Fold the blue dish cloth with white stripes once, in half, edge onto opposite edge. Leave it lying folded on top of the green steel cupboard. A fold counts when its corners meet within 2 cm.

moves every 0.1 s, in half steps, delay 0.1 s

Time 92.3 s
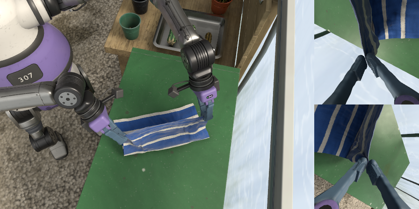C564 R475686314552580470530450419001e367645320 L538686333525589462469545584002e489633428

R486538536498504500500 L488540540496504499500
R488538538498504500500 L488540540496504499500
R488540538498504500500 L488540540496504499500
R488540536 L490540537495502497500
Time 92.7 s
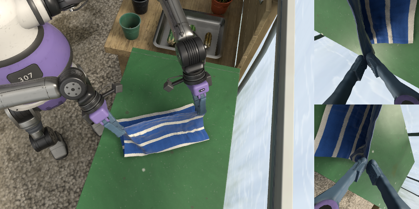C564 R473693321551580468528449419001e367645320 L536693341525587458471548583002e491635437

R487538534500504500500 L490538535495502497500
R490532529498504500500 L491532531496504499500
R493526524 L493526524496502501500
R495514513 L497514513
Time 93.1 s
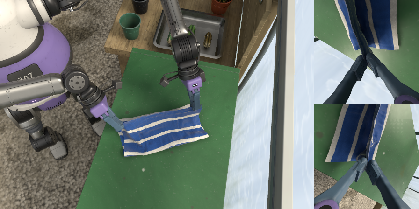C564 R470701329550579465526448419001e368647320 L533701348525585454474552582002e493639448

L498504502
hold
hold
hold
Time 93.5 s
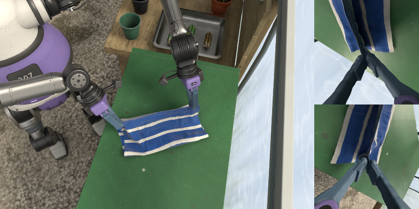C564 R470703330550579465526448419001e368647321 L533703350525585453474552581002e493640450

R500500500
R500500500 L500500500
hold
hold
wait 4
